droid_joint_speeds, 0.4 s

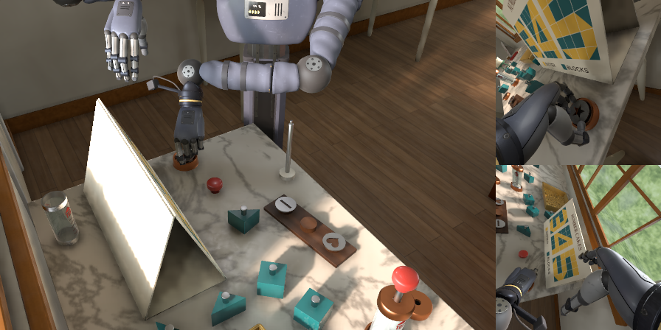R joints 83 71 -56 128 74 -92 53, 460 -280 304, 0 0 -100, 100 0 0, 96, tips 15 -12 123, 21 106 124, 4 106 125, -13 107 122, -28 104 102. L joints 62 -14 -92 79 25 -92 93, 449 -198 22, 0 0 -100, -100 -1 0, 27, tips 16 -18 107, 16 -77 108, 6 -44 67, -10 -41 59, -22 -40 54. Torso joints 738. Base. Camera 1362 23 787, -76 -5 -65, -6 100 0

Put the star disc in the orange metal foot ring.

[0.00, 0.00, 0.00, 0.00, 0.00, 0.00, 0.00, 0.00, 0.000, 0.000, 0.000, 0.000, 0.000, 0.000, 0.000, 0.000, 0.000, 0.000, 0.000, 0.000, 0.000, 0.000, 0.000, 0.00, 0.00, 0.00, 0.00, 0.00, 0.00, 0.00, 0.68, 0.000, 0.006, 0.001, 0.000, -0.004, 0.001, 0.000, 0.000, 0.010, 0.000, 0.002, 0.003, 0.000, 0.004, 0.007, 0.000, 0.000, 0.000, 0.000]
